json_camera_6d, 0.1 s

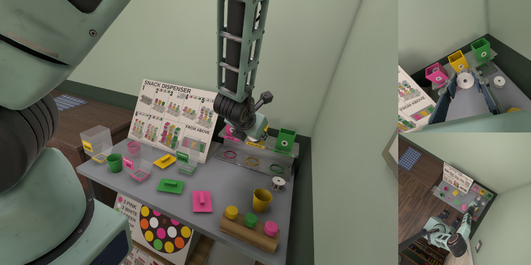R 192 4 668, 42 22 88, 77 43 -47, 42. Base. Camera 506, 5 -88 -48
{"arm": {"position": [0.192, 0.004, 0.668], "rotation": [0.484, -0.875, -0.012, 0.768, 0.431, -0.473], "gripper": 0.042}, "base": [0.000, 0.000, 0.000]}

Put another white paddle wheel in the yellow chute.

{"arm": {"position": [0.214, -0.038, 0.693], "rotation": [0.314, -0.927, -0.207, 0.828, 0.374, -0.417], "gripper": 0.032}, "base": [0.000, 0.000, 0.000]}
